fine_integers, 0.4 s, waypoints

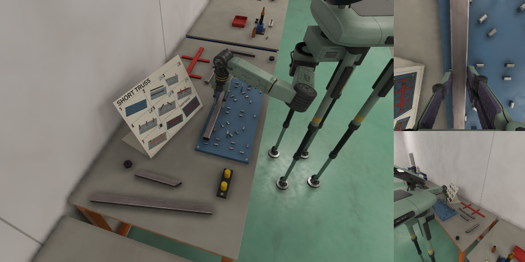R 661 144 69, 0 0 -100, -95 33 0, 30. Base. Camera 788 1077 919, -1 -65 -76, -100 1 0
66106,14408,6870,18224,-25561,-4,2974,0,0,0

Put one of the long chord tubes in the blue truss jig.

66119,14210,5552,18224,-25568,-1,2024,-2,16,0
